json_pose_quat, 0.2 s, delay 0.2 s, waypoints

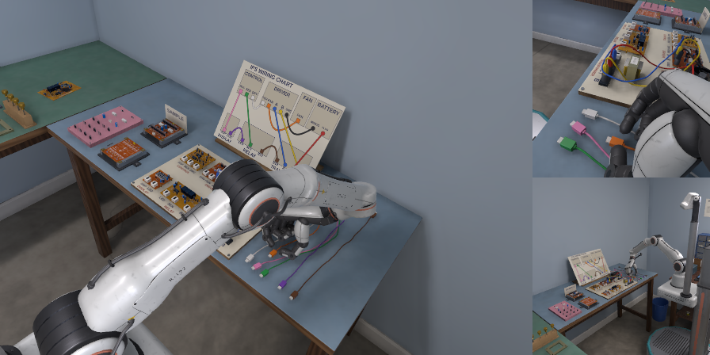R 589 -30 838, -44 1 -90, 3 100 0, 8, tips 25 45 154, 25 88 156, 9 61 105, -14 57 94, -30 55 85. Base. Camera -9 -363 1719, 62 42 -66, 63 -77 11
{"arm": {"position": [0.589, -0.030, 0.838], "rotation": [0.226, -0.014, -0.974, -0.003], "gripper": 0.008, "thumb": [0.025, 0.045, 0.154], "index": [0.025, 0.088, 0.156], "middle": [0.009, 0.061, 0.105], "ring": [-0.014, 0.057, 0.094], "little": [-0.030, 0.055, 0.085]}, "base": [0.000, 0.000, 0.000]}

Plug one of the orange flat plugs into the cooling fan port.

{"arm": {"position": [0.587, -0.026, 0.823], "rotation": [0.226, -0.031, -0.974, -0.009], "thumb": [0.024, 0.046, 0.155], "index": [0.025, 0.088, 0.157], "middle": [0.009, 0.062, 0.106], "ring": [-0.014, 0.057, 0.093], "little": [-0.030, 0.055, 0.084]}}
